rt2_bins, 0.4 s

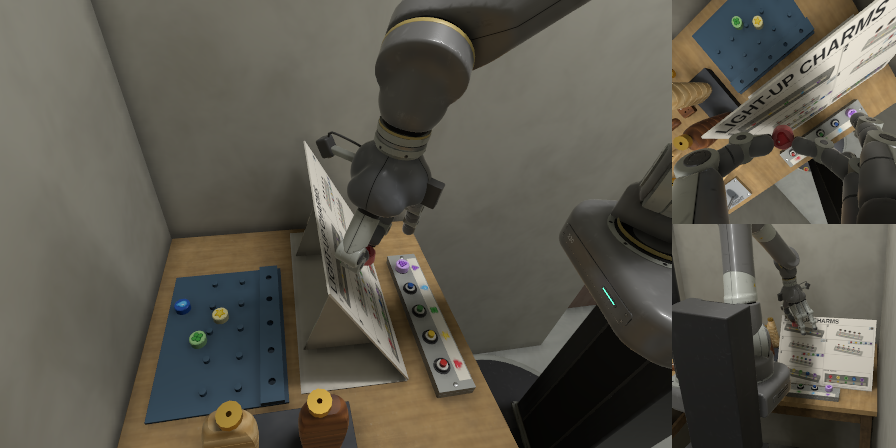R 521 63 1082, 11 -5 -99, -47 -88 -1, 21, tips 0 -25 158, 30 95 176, 0 20 160, -30 95 176. Base. Camera 559 452 1451, 2 -77 -64, -100 -6 4

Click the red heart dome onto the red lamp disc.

0 78 139 73 129 127 72 244 128 128 128 128 128 128 128 128 128 128 128 128 128 128 128
